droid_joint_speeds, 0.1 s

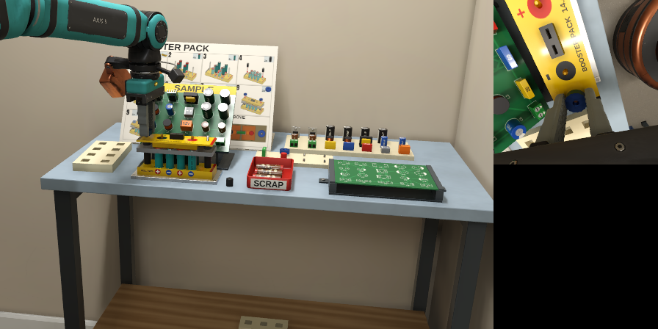R joints 19 -6 106 0 80 -101, 568 -175 960, 0 0 -100, -99 14 0, 24. Camera -696 -526 1312, 94 9 -32, 10 -99 3

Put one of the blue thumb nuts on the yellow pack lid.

[0.00, 0.00, 0.00, 0.01, 0.00, 1.98, 1.00]
